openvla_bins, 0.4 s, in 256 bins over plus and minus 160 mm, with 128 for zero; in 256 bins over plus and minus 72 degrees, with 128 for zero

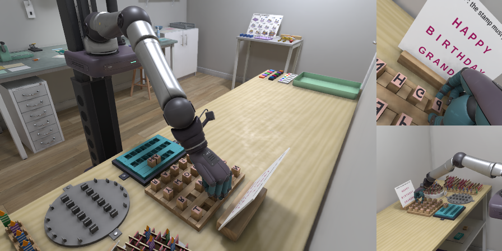R 71 180 609, -2 86 51, 78 33 -53, 14, tips 15 26 124, 15 67 126, 6 44 74, -10 40 66, -22 39 59. Camera 503, 2 -86 -51

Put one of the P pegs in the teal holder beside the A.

128 128 128 128 128 128 0 128 135 126 129 120 126 128 128 128 128 128 127 128 128 128
